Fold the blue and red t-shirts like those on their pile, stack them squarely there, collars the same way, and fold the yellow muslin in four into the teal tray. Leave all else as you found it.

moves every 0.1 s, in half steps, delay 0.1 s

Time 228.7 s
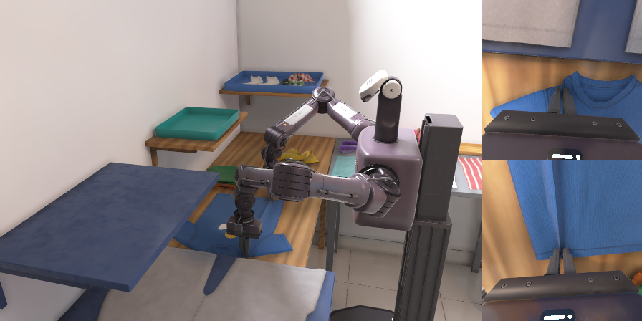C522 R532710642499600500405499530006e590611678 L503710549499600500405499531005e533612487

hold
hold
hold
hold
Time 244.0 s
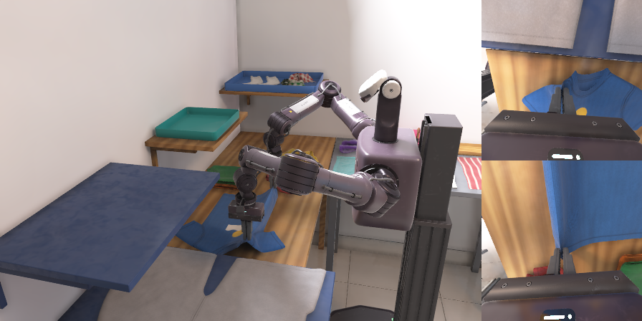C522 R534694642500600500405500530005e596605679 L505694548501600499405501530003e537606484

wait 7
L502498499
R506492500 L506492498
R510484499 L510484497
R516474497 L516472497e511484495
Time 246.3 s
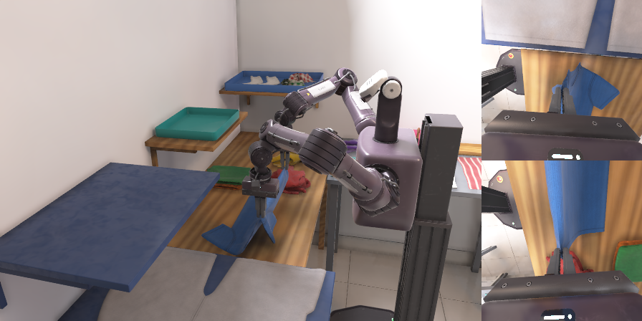C522 R546672640500600500405501530005e610592677 L517672546500600500405500530003e551590480

hold
hold
R504494499 L504494499
R502486499e498486499 L504486499e500486500
R502474499e496472499 L502476499e498474501
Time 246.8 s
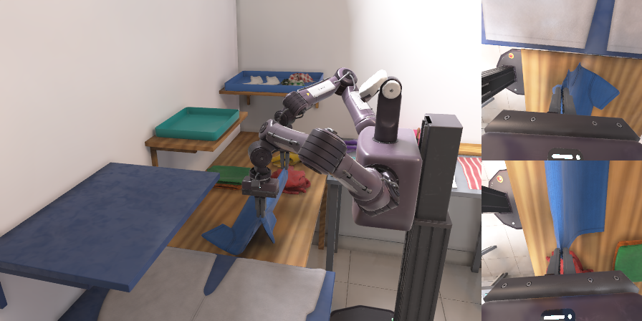C522 R546672640501600500405501530005e611592677 L517672546500600500405500530003e551590480

R502464499e496464499 L502464499e496464501
R502456499e496460499 L502456499e499460502
R502448499e497456497 L502448499e501456502
R502448499e497456497 L502448499e501456502
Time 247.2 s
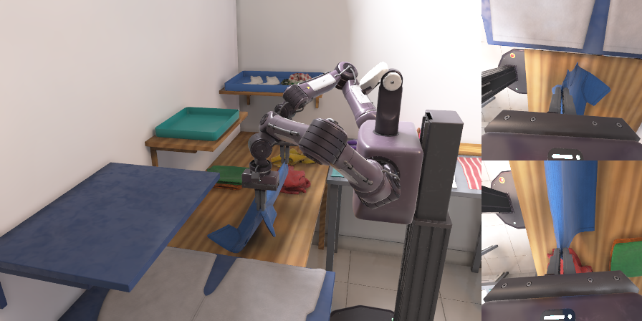C522 R546664640501600500405501530005e611585677 L517664546500600500405500530003e552583480

R502456499e497458497 L502454499e499458502
R502460499e495460497 L502460499e499460502
R502462499e496462499 L502462499e499462502
R504464499e496462499 L502464499e497462503
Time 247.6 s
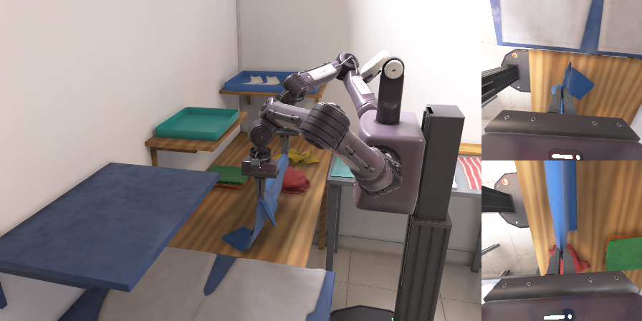C522 R546654640500600500405501530005e611575676 L517654546500600500405500530003e552573480

R504462499e496460499 L502462499e497460503
R502456499e496458499 L502458499e499460502
R502458499e496460499 L502458499e498460501
R502460499e496460499 L502458499e498460501
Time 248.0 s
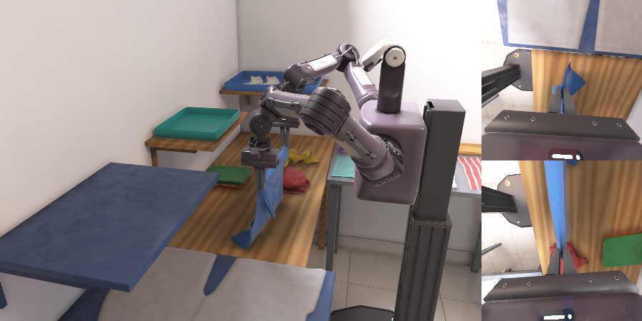C522 R546646640501600500405501530005e611567676 L517646546500600500405500530003e552565480

R502460499e496460499 L502460499e499460502
R502458499e495460497 L502460499e499460502
R502460499e496460499 L502460499e499462502
R504460499e496460499 L504458499e498462501
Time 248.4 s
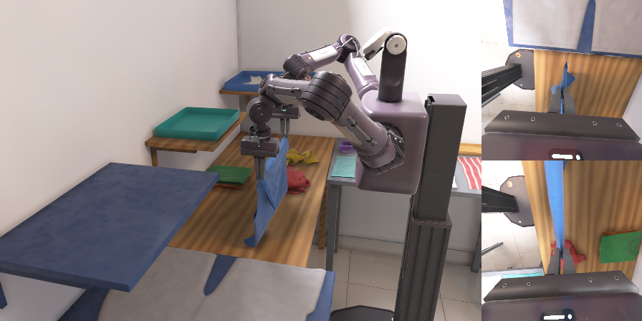C522 R546637640501600500405501530005e611558676 L516637546500600500405500530003e552556480

R504460499e496460499 L504460499e498460501
R502460499e496460499 L502460499e497460503
R502460499e495460497 L502460499e497460503
R502464499e494462500 L502464499e497462503
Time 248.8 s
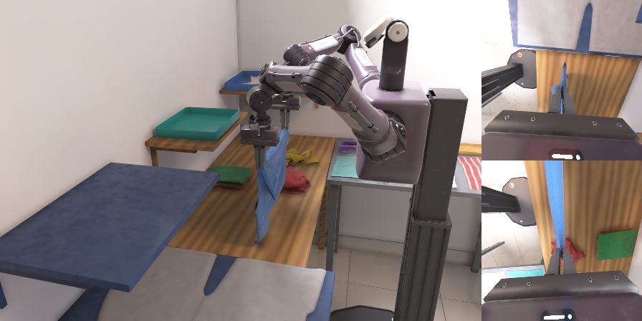C522 R546628640500600500405501530005e611549676 L517628546500600500405500530003e552547480

R502472499e492466500 L502472499e494464502
R502484499e494478500 L502484499e494478502
hold
hold
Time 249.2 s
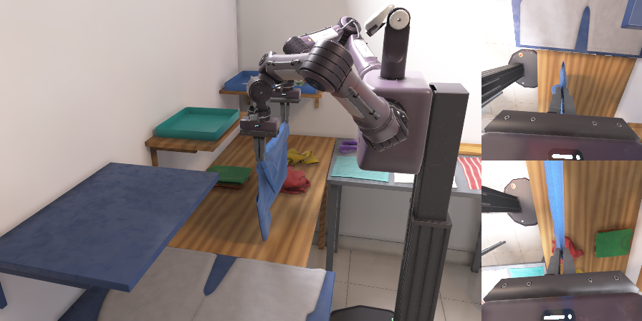C522 R546622640501600500405501530005e610542677 L517622546500600500405500530003e551540480

hold
R504496499
hold
hold
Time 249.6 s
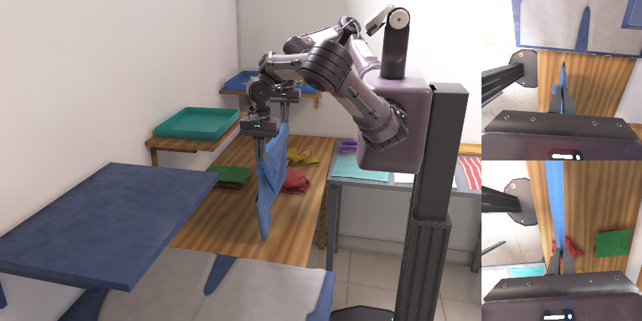C522 R546622640501600500405501530005e611542677 L516622546500600500405500530003e551540480

hold
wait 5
R510498499 L511498497
R520498496499500498500e507492496 L521498494499500498500
R533496492498500494500e514484492 L533496492498500494500
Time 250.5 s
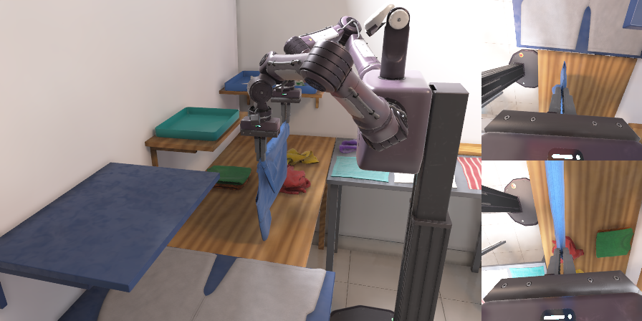C522 R547622640501600500405501530005e611542677 L518622546500600500405500530003e552540480

R543494491498500492500e518490497 L541494492498500492500
R552494491498500492500e518500505 L549494489498500492500
R555496490497500490500e519502507 L557496489497500490500
R557496489497500490500 L559496488497500489500
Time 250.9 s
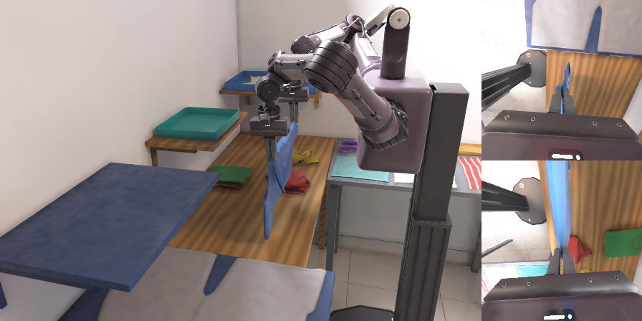C522 R556622638506600498405507530005e616540677 L527622544506600498405506530003e553540477

R559496488497500490500 L557496489497500489500
R559494488497500490500 L557496487497500490500
R557494489498500488500 L557496487497500490500
R551496489499500490500 L553494488497500490500e508498493
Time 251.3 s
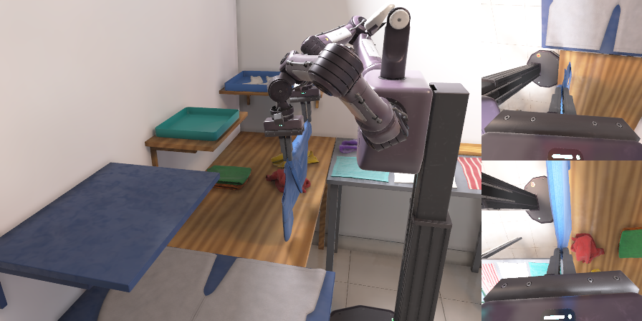C522 R569621636513599496405514529005e621542680 L539621541513599496405514529003e555542474

R543496491498502492500 L545496491497500490500e507496496
R536496493498502494500 L534496494498500492500
R526498496499500496500 L524498497
L511498497499500498500
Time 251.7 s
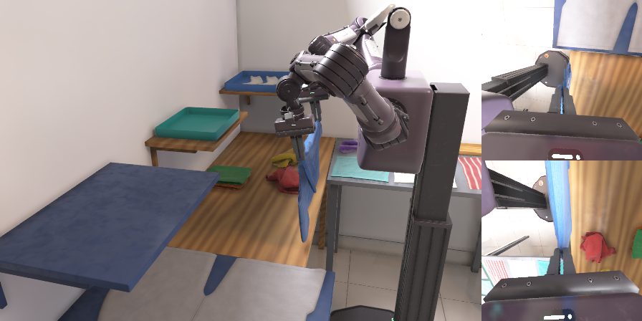C522 R577620634519598495407519530005e625544681 L548620540519598494406520529003e557542472

R504498499499500498500
hold
L504500499
hold
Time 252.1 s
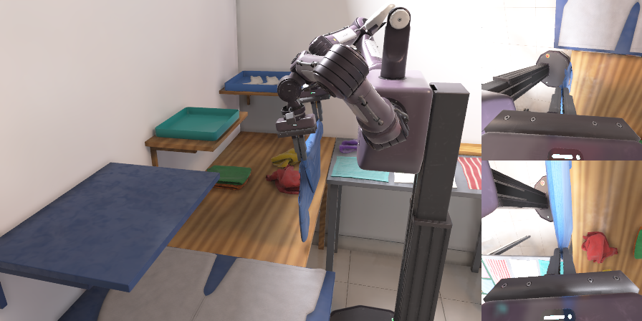C522 R578620634520598494407521530005e625544681 L548620540519598494406520529003e557542472

hold
L502498499
hold
hold
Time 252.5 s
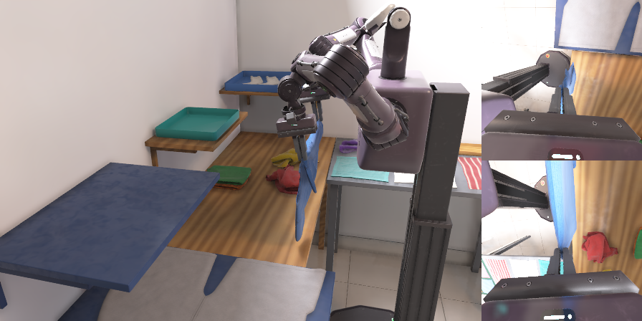C522 R578620634520598494407521530005e625544681 L548620540519598494406520529003e557542471

hold
R502506499 L502506499
R499514498 L500514500
R498524499 L498524501499500498500
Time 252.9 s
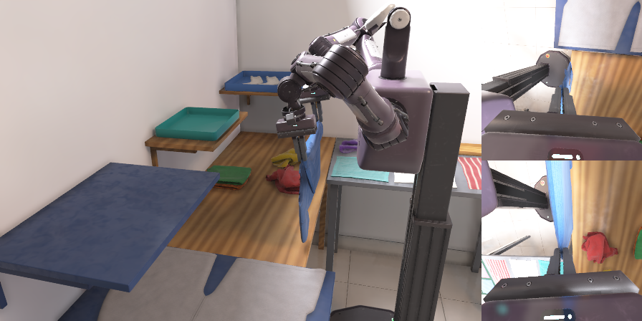C522 R578621634520598494407521530005e625544682 L548621540519598494406520529003e557542472

R496532501500498500500 L496532501
R490538503501498502500 L492538502500502500500
R489538503501500504500e484506503 L489538503501502504500
R485538505501500504500e484504501 L485538505502500506500
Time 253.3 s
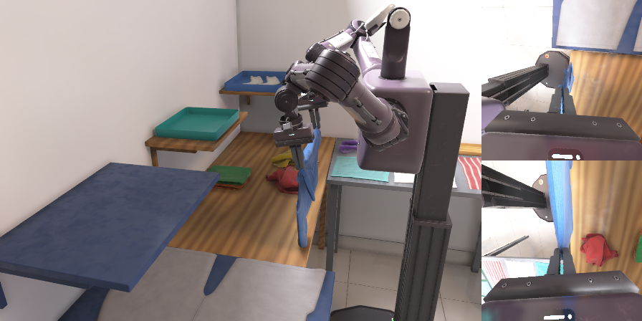C522 R576629634519598495406520529005e622546683 L547629540520598494407521530003e553544473

R481536506502500506500 L483538505502500506500
R477536507502500508500 L476536505502500506500e485506513
R475536508502500508500 L473534508502500506500e483504513
R474534510502500506500 L473534508502500506500e482508516
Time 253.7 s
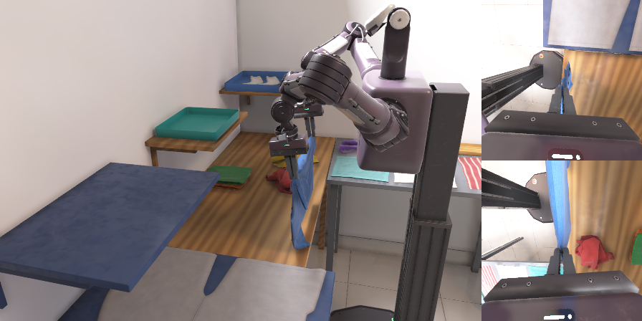C522 R571637636515599496406516529005e618548683 L542637542516599495406516530003e550546475

R469532509502500506500 L471534509502500506500e480508517
R467532510502500506500 L467532510502500508500e480508517
R466530510502500508500 L466530510502500508500e480510518
R466532510502500508500 L466532510502500506500
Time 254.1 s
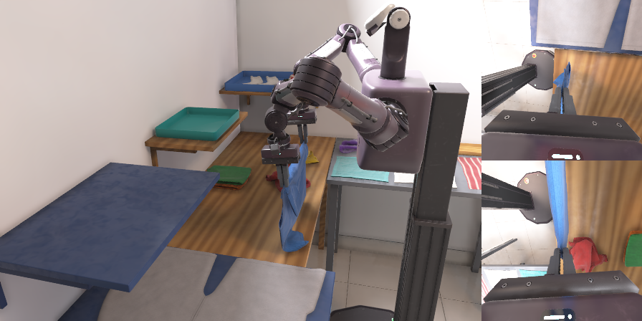C522 R563646638510599497405511530005e612550683 L533646544511599496405511530003e545549479

R466530510502500506500e471520502 L466532510502500506500e476522516
R466530510502500506500e470526505 L466530510502500506500e472528513
R464530511502500506500e470524503 L464530511502500506500
R464530511502500508500e471526502 L464530511502500508500
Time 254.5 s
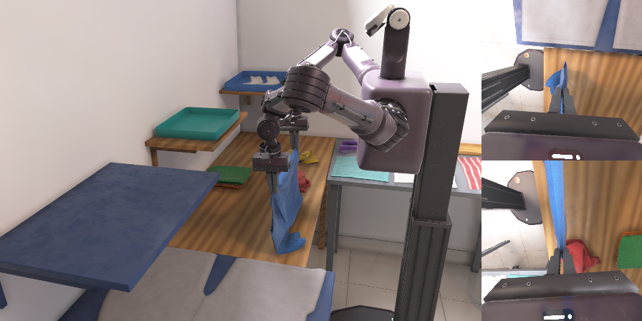C522 R556652641507600498405507530005e607553683 L526652547507600497405508530003e541553482

R466530510502500508500e474530504 L466532510502500508500e479526513
R467532510502500506500e473528502 L466532510502500506500e476536509
R466532510502500506500e473528502 L466530510502500506500
R466532510502500508500e478532504 L467532510502500508500
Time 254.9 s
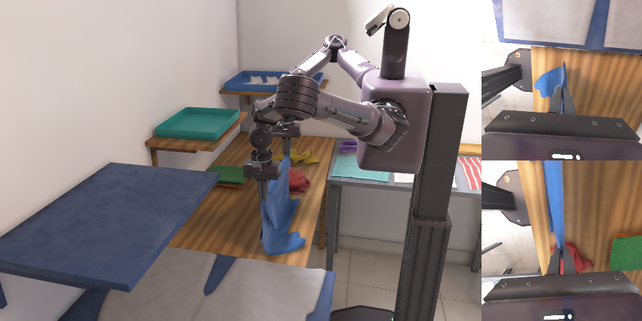C522 R547659643503600500405503530005e601559684 L518659549503600499405503530003e536558485

R467532510502500508500 L470532511502500508500e482530510
R472532511502500508500 L471532509502500508500e482540503
R469530509503500510500e481526499 L469532507505500509500
R469532509503500510500e482536501 L469532507503500510500
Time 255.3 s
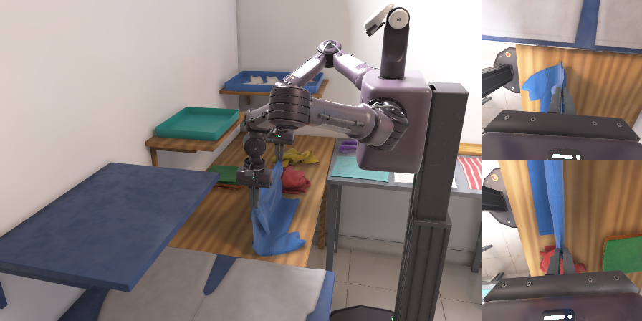C522 R540667646497600501405497530005e597564684 L511667552498600501405498530003e532564487

R469532509502500508500e484530501 L470532511503500510500
R469532509502500508500 L470534511502500508500
R467532510503500510500 L467532510502500508500
R469532509503500510500 L469532509503500510500
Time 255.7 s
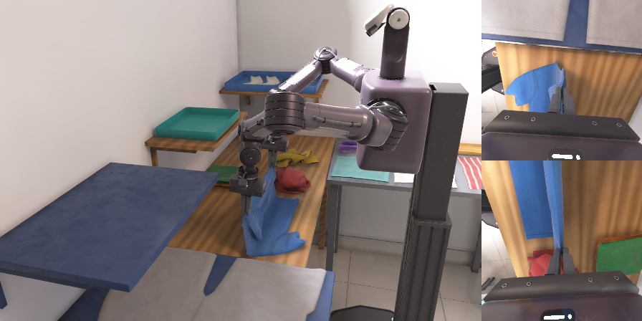C522 R532674648491600503405491530005e593571684 L503675554492600502405492530003e530569490

R469532509503500510500e482528495 L469532509503500510500
R469532509503500510500e485536498 L469532509503500510500e489528514
R470530511502500508500e484532496 L469530509503500510500e490538509
R473526508502500508500 L471528509504500507500e492536507
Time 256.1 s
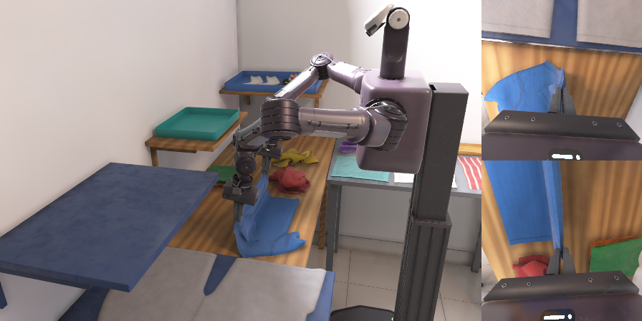C522 R525682650485599505406484529005e590576683 L496682556485599504406485530003e528573493

R477524507502500508500 L476524505504500507500e493532506
R483518505502500506500 L485518505502500506500e495532504
R490510503501500504500 L490510503501500504500e497522503
R496504501 L494504502e497512505
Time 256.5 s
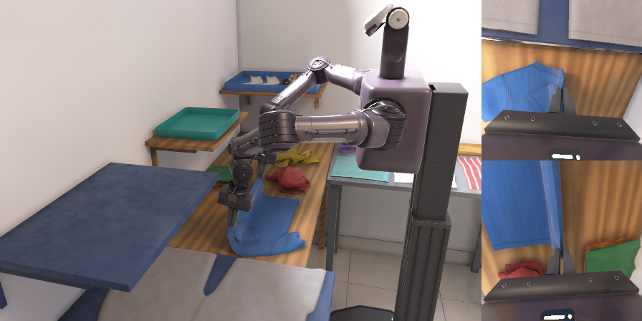C522 R520687652480598506407479529005e588580682 L491687558481598506407480530003e527581493

L500500500501500502500
hold
hold
hold
hold
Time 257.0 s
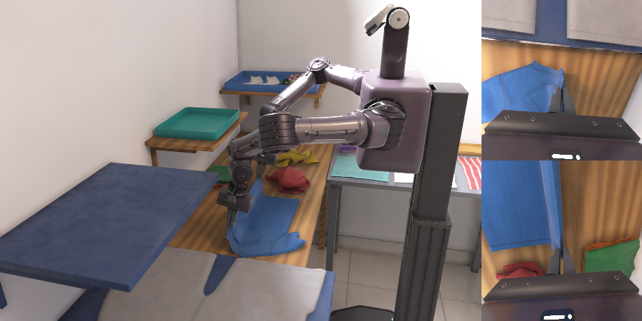C522 R520687652480598506407479529005e587580682 L490688558481598506407479530003e527582493

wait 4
R498504501501500502500 L498504501501500502500
R492508502 L492508502
R487514504501500504500 L486514502501500504500
R481520506502500506500e488524493 L480520504502500506500
R477524507502500508500e491536497 L477524507502500508500
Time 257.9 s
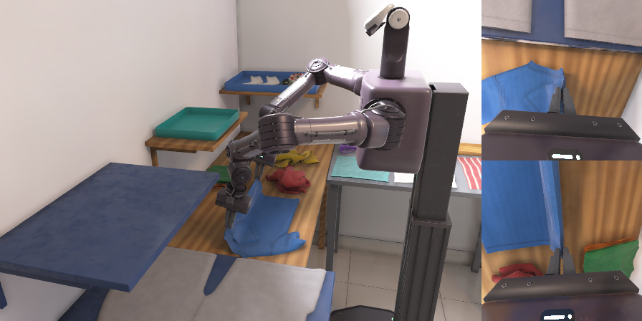C522 R517689653479597507407478529005e586582681 L488689559479598507407478530003e526583494

R473526508502500508500e488534493 L473526508502500508500
R474528510502500508500 L473528508502500508500
R473528508502500508500 L473526508503500510500
R473526508502500508500 L473526508503500510500
